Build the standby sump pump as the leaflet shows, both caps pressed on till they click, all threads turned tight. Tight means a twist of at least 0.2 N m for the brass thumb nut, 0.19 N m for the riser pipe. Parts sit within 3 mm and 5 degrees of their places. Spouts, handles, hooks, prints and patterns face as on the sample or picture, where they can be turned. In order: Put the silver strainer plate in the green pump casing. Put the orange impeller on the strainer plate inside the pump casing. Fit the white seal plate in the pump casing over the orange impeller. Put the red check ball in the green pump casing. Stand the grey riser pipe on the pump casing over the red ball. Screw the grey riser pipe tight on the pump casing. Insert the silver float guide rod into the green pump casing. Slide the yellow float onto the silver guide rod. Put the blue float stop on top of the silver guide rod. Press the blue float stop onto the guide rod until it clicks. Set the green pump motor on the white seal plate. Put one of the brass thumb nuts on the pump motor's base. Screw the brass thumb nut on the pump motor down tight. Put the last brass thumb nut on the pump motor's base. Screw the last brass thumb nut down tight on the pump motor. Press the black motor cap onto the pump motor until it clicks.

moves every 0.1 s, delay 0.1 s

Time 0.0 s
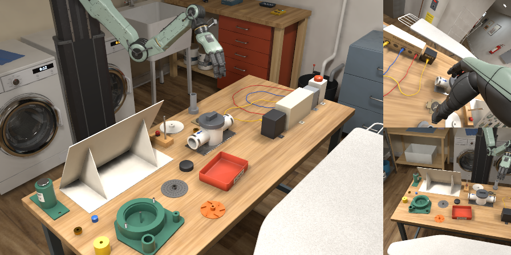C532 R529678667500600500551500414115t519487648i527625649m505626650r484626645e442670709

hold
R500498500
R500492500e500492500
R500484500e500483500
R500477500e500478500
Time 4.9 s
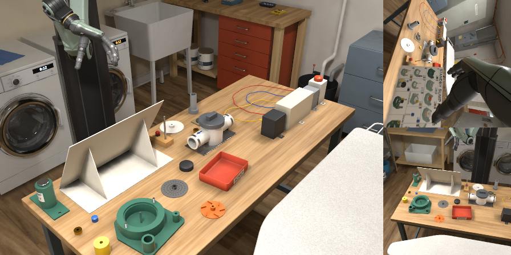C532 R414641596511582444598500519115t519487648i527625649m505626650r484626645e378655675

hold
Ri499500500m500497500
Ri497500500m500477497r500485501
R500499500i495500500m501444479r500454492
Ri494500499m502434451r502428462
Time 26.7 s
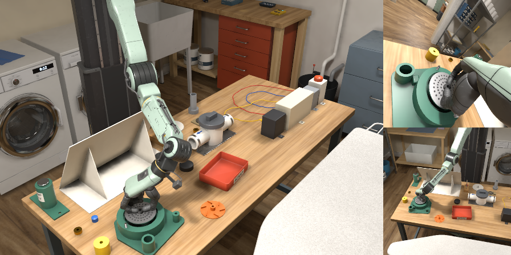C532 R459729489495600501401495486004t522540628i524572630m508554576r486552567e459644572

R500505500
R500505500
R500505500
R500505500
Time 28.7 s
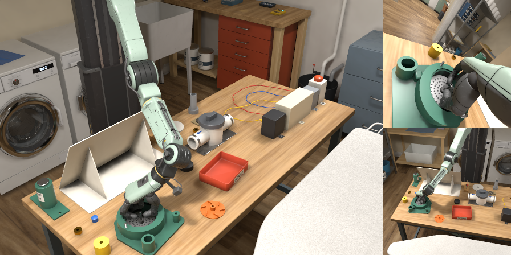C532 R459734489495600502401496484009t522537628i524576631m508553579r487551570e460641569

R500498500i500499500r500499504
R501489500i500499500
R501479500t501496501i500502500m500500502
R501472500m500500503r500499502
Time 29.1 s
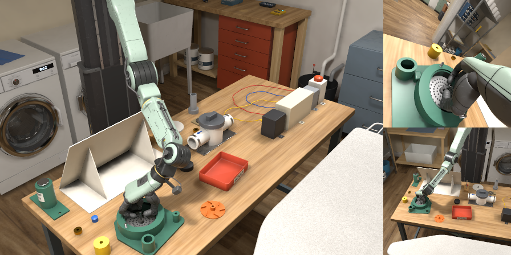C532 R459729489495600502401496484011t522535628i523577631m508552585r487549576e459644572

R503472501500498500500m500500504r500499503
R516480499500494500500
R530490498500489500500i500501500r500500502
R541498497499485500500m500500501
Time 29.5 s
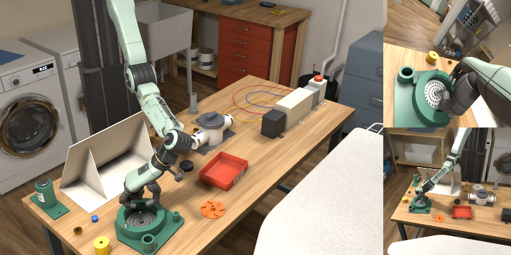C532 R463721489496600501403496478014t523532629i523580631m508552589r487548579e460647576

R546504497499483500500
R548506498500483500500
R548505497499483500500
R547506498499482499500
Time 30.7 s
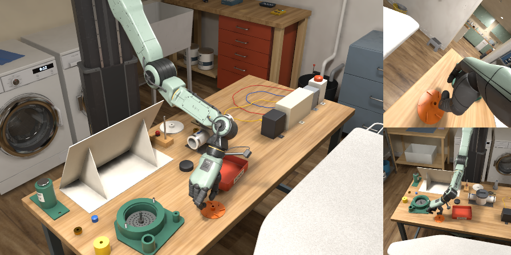C532 R517728500497600495446495416014t523533629i523580631m508552589r487548579e473651592

R506518508501496500500
R501512501
R499504500500500499500
hold
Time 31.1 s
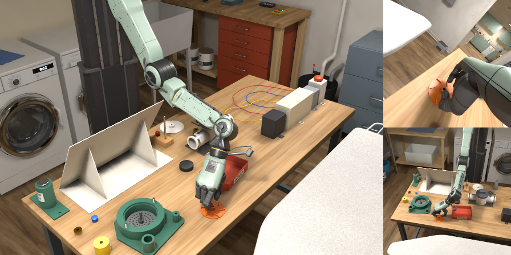C532 R520734504497600496451495413014t523533629i523580631m508552589r487548579e474651592

hold
R505490493
R511480485
R516470477
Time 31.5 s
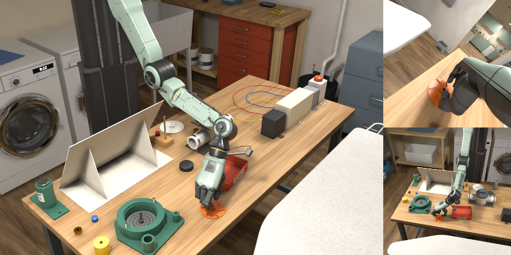C532 R522730501498600495451495413014t523533629i523580631m508552589r487548579e476649590

R518465473
R519462472
R518464474
R514472480
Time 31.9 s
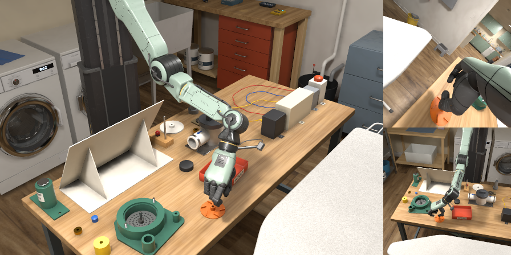C532 R528716491497600496451495413014t523533629i523580631m508552589r487548579e484638580

R510480486
R505491493
hold
hold
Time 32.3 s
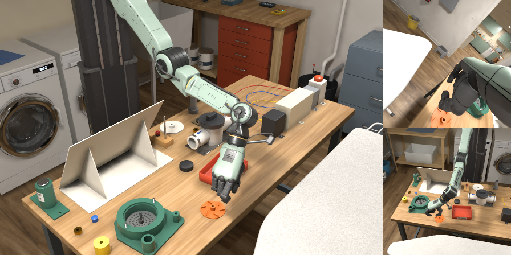C532 R532709485497600496451495413014t523533629i523580631m508552589r487548579e487633577

R500499500
B499500500
B492500500
B480500500
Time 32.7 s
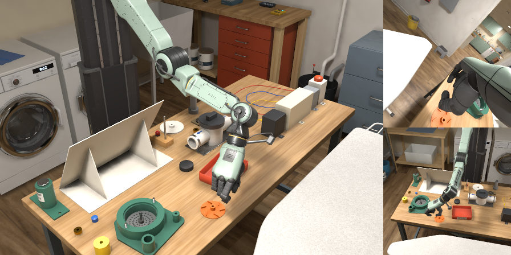C532 R532709486497600496451495413014t523533629i523580631m508552589r487548579e486633578

B472500500
B475500500
B487500500
hold
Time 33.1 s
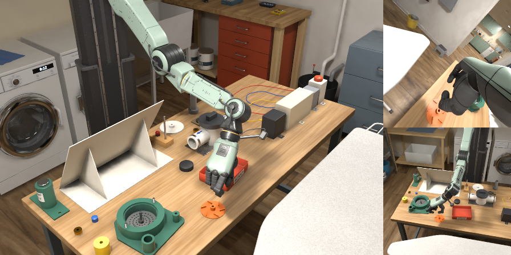C532 R526707496498600495451494413014t523533629i523580631m508552589r487548579e481633586

hold
hold
hold
hold
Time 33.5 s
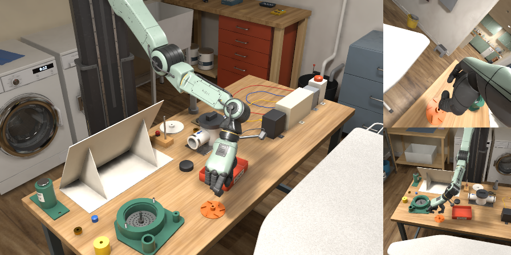C532 R527710494497600496451495413014t523533629i523580631m508552589r487548579e481633586

hold
hold
hold
hold
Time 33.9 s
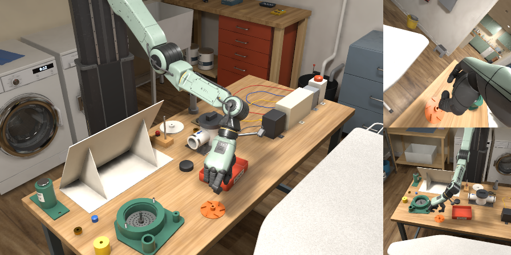C532 R527709494498600496451495413014t523533629i523580631m508552589r487548579e481633586

R496508506500498500500
R491517512500495500500
R486528517500492500500
R485535518499491500500
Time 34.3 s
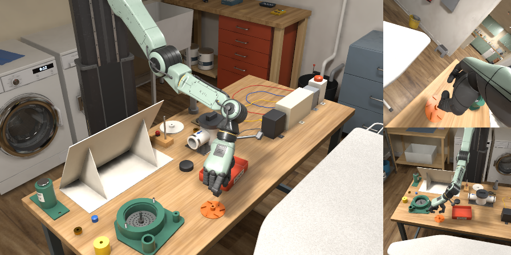C532 R524714498498600496456495410014t523533629i523580631m508552589r487548579e476640591

R486539516500492500500
R490535512500493500500
R494528507
R497521503
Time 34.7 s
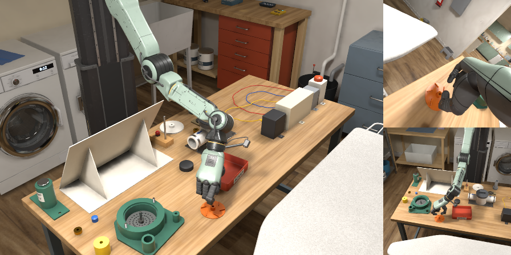C532 R519731504498600495466495406014t523533629i523580631m508552589r487548579e471647596

R499510500500499499500
hold
R500500500500500500500
hold
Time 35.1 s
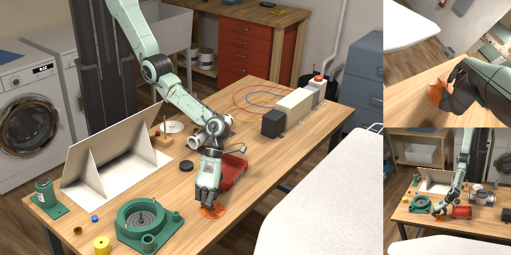C532 R519734504498600495467495406014t523533629i523580631m508552589r487548579e471647595

hold
R500506499500499500500
R500512499500497500500
R500513499
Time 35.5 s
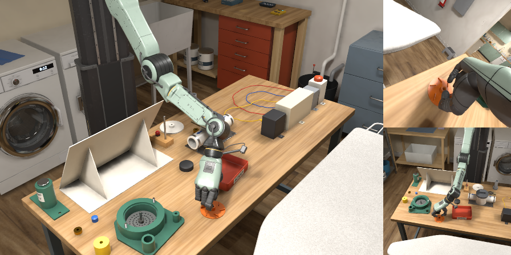C532 R519736504498600495468495405014t523533629i523580631m508552589r487548579e472645594

R500510499t499501500i500498500
R500507500t499504500i500495500
R500505500
Rt500504500i500495500
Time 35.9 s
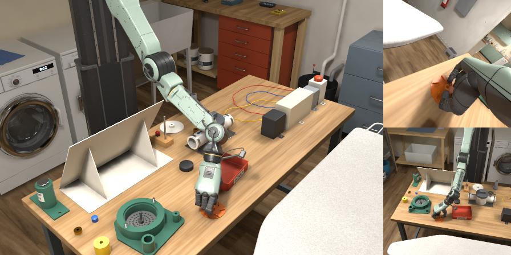C532 R519740504498600495470495405010t522535629i523577631m508552589r487548579e474643592

Ri500495500
Ri501495500
Rt500502500i501495500
Rt500502500i501495500
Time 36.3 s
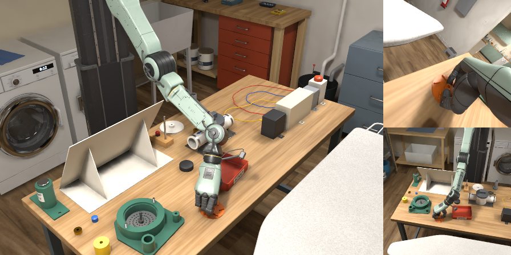C532 R519740504498600495470495405005t522538629i524572631m508552589r487548579e474643592

Rt500501498i500498498
Rt501505496i501494496m500500497r500501497
Rt502510494i502491494m500500496r500500496
Ri502491495
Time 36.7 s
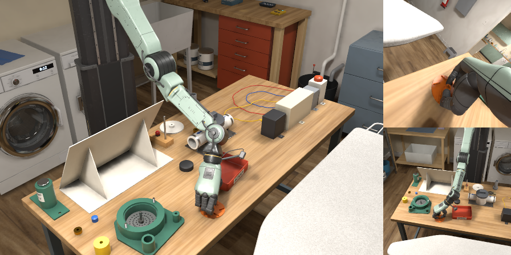C532 R519740504498600495470495405003t522539628i524570630m508552588r487549578e474643592

Rt501511496i502489495m500500496r500500497
Rm500500496r500500497
Rm500500496r500500497
Rm500500496r500501497
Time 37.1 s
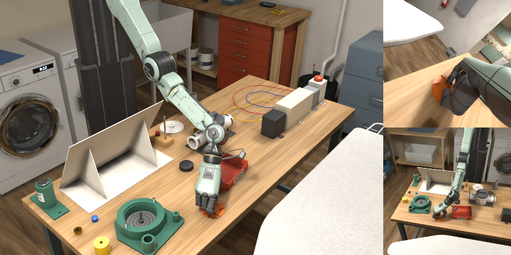C532 R519740504498600495470495405003t522539628i525569630m508552582r487549573e474643592

R500498500m500500496r500501497
R500489500
R499479499m500501497r500501497
R496473496500502500500
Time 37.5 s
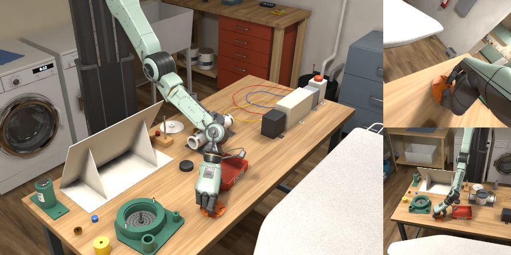C532 R519737504498600495470495405003t522539628i525569630m508552578r487550570e471646595

R492473490500505500500
R484480477500510500500t502511495m500501499r500502499
R476489466500515500500
R469492464500517500500
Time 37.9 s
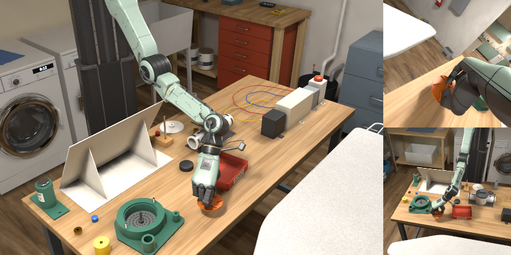C532 R512727494498600495456495410003t522539628i525569630m508554576r487552568e471642589

R464493471500518501500
R459492483500518501500
R455490493500518500500
R450491501500518500500
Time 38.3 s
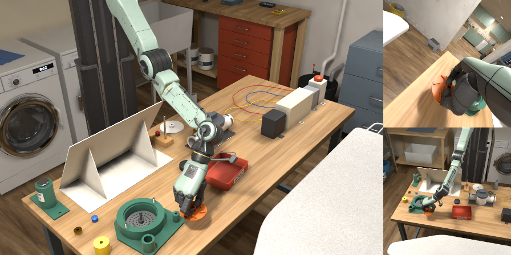C532 R494724486497600496434495425003t522539628i525569630m508554576r487552568e468638581

R449491503500518501500
R449492503500518501500
R450493503500518501500
R452496504500517501500
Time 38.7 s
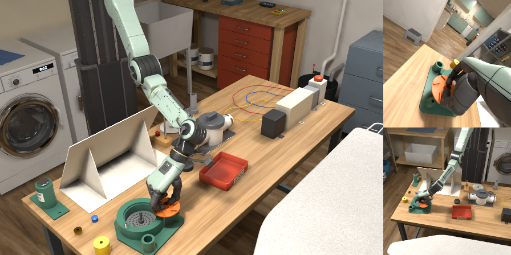C532 R472720488496600497416495446003t522539628i525569630m508554576r487552568e458645583

R457501503500515501500
R471509502500510501500
R487515501500505500500
R497511500
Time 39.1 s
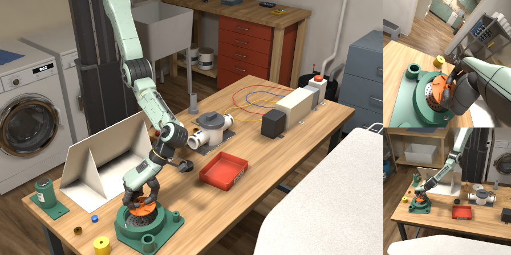C532 R459722489495600498408495460003t522539628i525569630m508554576r487552568e454645582

R500504500
hold
hold
R500500500501499501500
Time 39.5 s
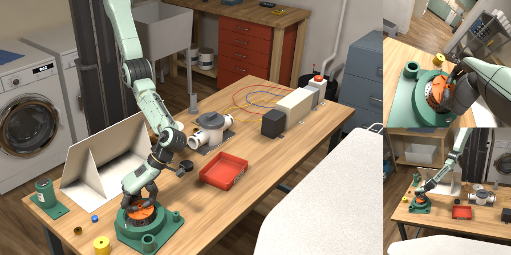C532 R459724489495600498408495461003t522539628i525569630m508554576r487552568e454645582

R501502500502497502500
R501503500503495503500
R501505500
R500505500
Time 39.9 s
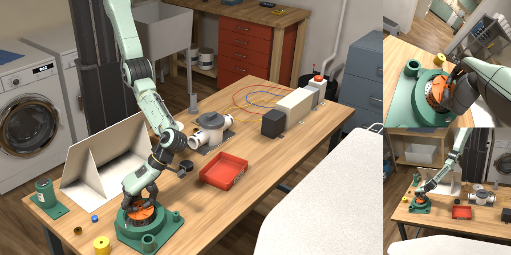C532 R459725489492600501410493456003t522539628i525569630m508554576r487552568e455643580

R500505501
R500505500
R500506500
R500507500
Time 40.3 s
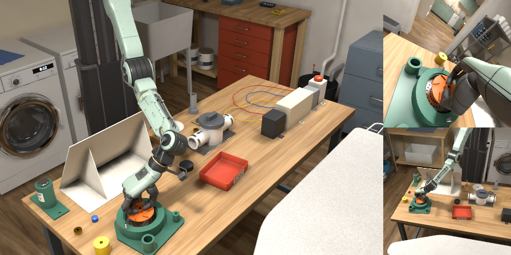C532 R458728489492600501410493456003t523539628i525569630m508554576r487552568e455642579

R501506500
R501505500
R500505501
R500505500
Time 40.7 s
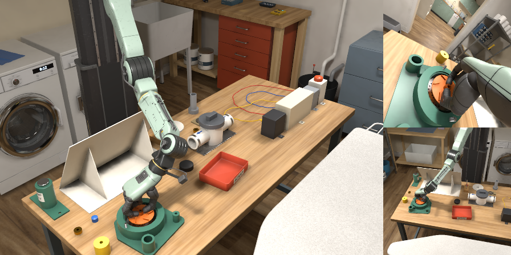C532 R459730489492600501410493456003t523539628i525569630m508554576r487552568e456641578

R501506500
R501506500
R500505500
R500504500
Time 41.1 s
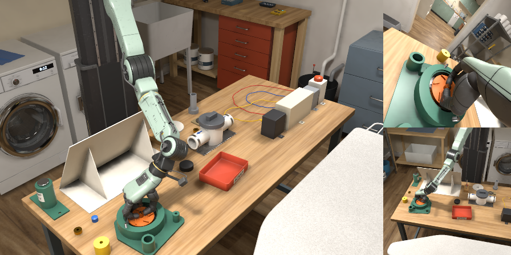C532 R459733489492600501410493456003t523539628i525569630m508554576r487552568e457639576

hold
hold
R501500500500499500500t502509497i501491495
R500500501500498500500t501503499i501496498
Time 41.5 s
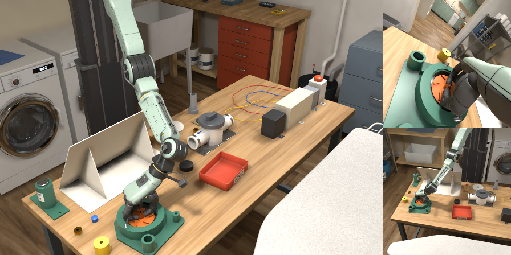C532 R459734489492600501411493456003t523539628i525570630m508554576r487552568e457638575

R500500500t500499500i501500500
R499500500i501501500
R499499499t500499500i500501500
R499499500t500499500i499501500
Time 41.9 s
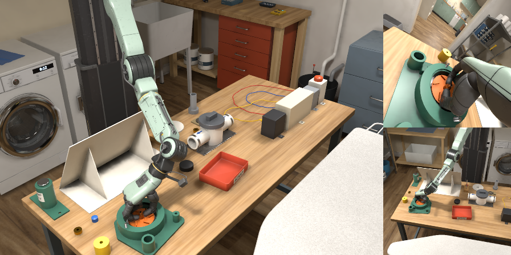C532 R458734489492600501411493454006t523538628i525571631m508554576r487552568e457639576

R500499500t500497500i499502500
Rt500495500i499504499
Rm500500501r500500501
Rt500498500i500504500m500499503r500499502
